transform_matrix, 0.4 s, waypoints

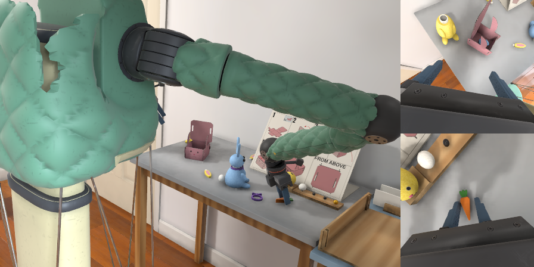R 603 -360 16, 29 -21 -94, -56 -83 1, 34. L 631 320 162, 40 -42 -82, -73 -69 0, 110. Camera -674 -981 707, 73 60 -32, 65 -76 6
right matrix: 0.774 -0.563 0.289 0.603 -0.525 -0.826 -0.206 -0.360 0.355 0.008 -0.935 0.016; gripper: 0.034
left matrix: 0.559 -0.728 0.396 0.631 -0.598 -0.685 -0.416 0.320 0.574 -0.005 -0.819 0.162; gripper: 0.110

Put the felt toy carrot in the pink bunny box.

right matrix: 0.774 -0.563 0.292 0.602 -0.525 -0.827 -0.204 -0.361 0.356 0.005 -0.935 0.017; gripper: 0.028
left matrix: 0.552 -0.735 0.393 0.632 -0.604 -0.678 -0.419 0.320 0.575 -0.006 -0.818 0.162
